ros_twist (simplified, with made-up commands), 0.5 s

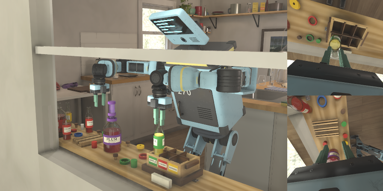R 382 -469 232, 0 -3 -100, -100 -2 0, 44. L 443 64 235, 0 0 -100, 1 100 0, 25. Base. Camera 1442 955 599, -70 -69 -18, -71 71 0

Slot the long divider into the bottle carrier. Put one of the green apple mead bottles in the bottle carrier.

right_twist: {linear: {x: 0.000, y: -0.218, z: 0.000}, angular: {x: -0.08, y: 0.00, z: 0.06}}
right_gripper: {position: 0.044}
left_twist: {linear: {x: 0.001, y: 0.000, z: -0.083}, angular: {x: 0.00, y: 0.00, z: 0.00}}
left_gripper: {position: 0.012}
cmd_vel: {linear: {x: 0.000, y: 0.000}, angular: {z: 0.000}}
